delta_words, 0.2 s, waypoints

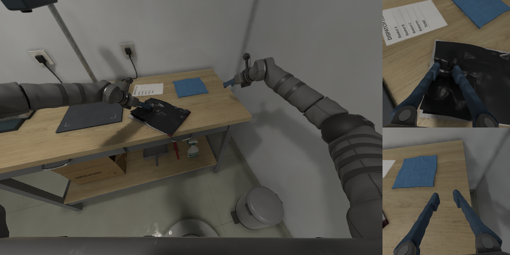R 226 409 716, -30 66 69, 92 0 39, 36. L -271 496 619, 31 75 58, 88 0 -48, 34. Camera 525, 0 74 67, 100 0 0

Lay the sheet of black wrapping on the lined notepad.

R left 60 down 20 away 30 tipaway 2 ccw 2 tipleft 1 L left 6 down 4 away 2 ccw 1 open 3
